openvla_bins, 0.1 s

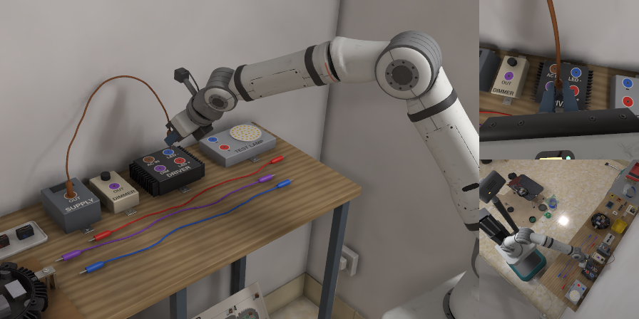R -151 -49 1419, -53 41 74, 58 -45 67, 11. Camera 850, 4 -84 -54

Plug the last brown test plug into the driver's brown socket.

119 130 136 128 126 129 0
